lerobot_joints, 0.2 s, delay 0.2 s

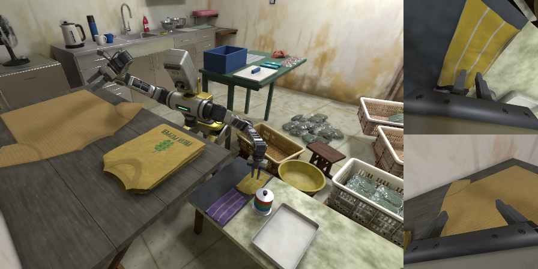R joints 130 33 -77 87 60 -106 -120, 515 -226 640, 81 -35 -46, -39 -92 1, 110. L joints -52 16 67 124 57 -91 -32, 87 519 64, 18 8 -98, -8 99 6, 22. Torso joints 6. Base. Camera 1018 773 1003, -68 -47 -56, -56 83 -2
{"right_j1.pos": 130.3, "right_j2.pos": 32.8, "right_j3.pos": -77.5, "right_j4.pos": 86.5, "right_j5.pos": 60.1, "right_j6.pos": -106.3, "right_j7.pos": -119.5, "right_grip.pos": 100, "left_j1.pos": -52.3, "left_j2.pos": 15.6, "left_j3.pos": 67.3, "left_j4.pos": 124.2, "left_j5.pos": 56.7, "left_j6.pos": -90.9, "left_j7.pos": -32.1, "left_grip.pos": 20, "t1.pos": 5.9, "forward.pos": 0.0, "left.pos": 0.0, "turn_left.pos": 0.0}

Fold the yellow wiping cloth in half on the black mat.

{"right_j1.pos": 130.3, "right_j2.pos": 32.8, "right_j3.pos": -77.5, "right_j4.pos": 86.5, "right_j5.pos": 60.1, "right_j6.pos": -106.3, "right_j7.pos": -119.5, "right_grip.pos": 100, "left_j1.pos": -50.3, "left_j2.pos": 1.5, "left_j3.pos": 73.4, "left_j4.pos": 128.7, "left_j5.pos": 49.8, "left_j6.pos": -83.3, "left_j7.pos": -17.3, "left_grip.pos": 33, "t1.pos": 5.8, "forward.pos": 0.0, "left.pos": 0.0, "turn_left.pos": 0.0}
